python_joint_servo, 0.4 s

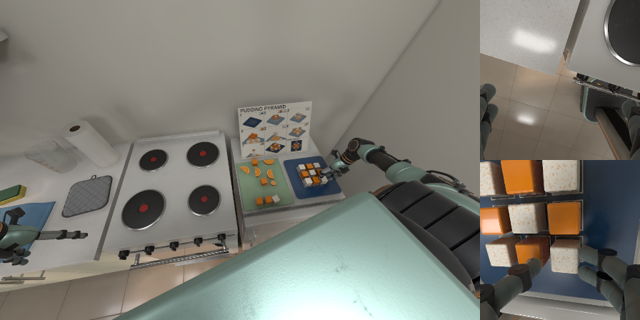R joints -13 61 64 83 -68 75, 325 -613 60, 6 21 -98, -26 -94 -22, 37, tips 0 -27 146, 12 27 147, -12 27 147. L joints 4 59 107 61 -102 105, 419 456 244, 0 0 -100, 0 -100 0, 126, tips 0 75 145, 12 -74 147, -12 -74 147. Torso joints 888. Base. Head -24 54. Camera 120 -31 790, 54 -24 -81, -41 -91 0
right.servo_j([-0.227, 1.063, 1.116, 1.442, -1.194, 1.312])
right.gripper.move(0.037)
right.move_thumb(0.000, -0.027, 0.146)
right.move_index(0.012, 0.027, 0.147)
right.move_middle(-0.012, 0.027, 0.147)
left.servo_j([0.064, 1.035, 1.873, 1.073, -1.785, 1.837])
left.gripper.move(0.126)
left.move_thumb(0.000, 0.075, 0.145)
left.move_index(0.012, -0.074, 0.147)
left.move_middle(-0.012, -0.074, 0.147)
torso.move(0.888)
base.move(0.000, 0.000, 0.000)
head.move(-0.419, 0.937)

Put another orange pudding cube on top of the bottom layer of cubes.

right.servo_j([-0.284, 1.091, 1.404, 1.338, -1.215, 1.605])
right.gripper.move(0.038)
right.move_thumb(0.000, -0.028, 0.146)
right.move_index(0.012, 0.027, 0.146)
right.move_middle(-0.012, 0.027, 0.146)
left.servo_j([0.066, 1.033, 1.871, 1.071, -1.786, 1.834])
